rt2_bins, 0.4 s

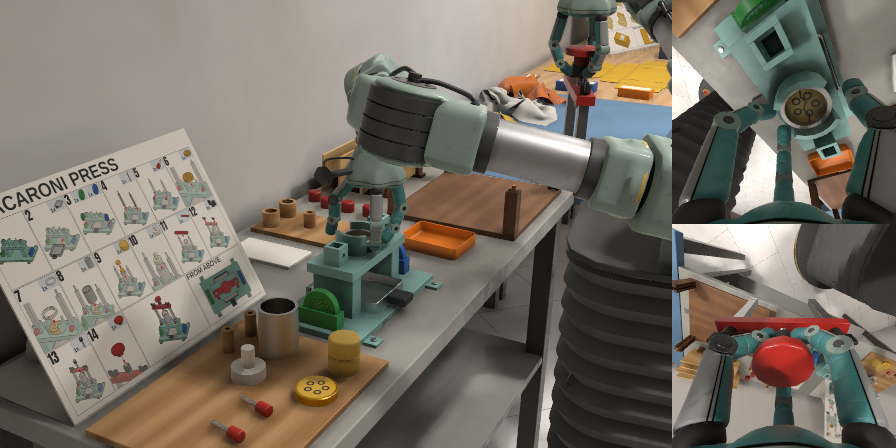R 275 -297 337, 0 0 -100, 24 97 0, 20, tips 0 -19 146, 16 8 145, -16 8 145. L 518 47 119, 0 0 -100, 99 -13 0, 60, tips 0 77 146, 16 -10 146, -16 -9 146. Base. Camera 102 1189 620, 36 -86 -37, -92 -39 0

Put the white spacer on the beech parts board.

0 128 128 128 128 128 128 193 128 128 128 128 128 128 128 128 128 128 128 128 128 128 128 163 128 119 129 124 131 128 132 130 128 128 128 128
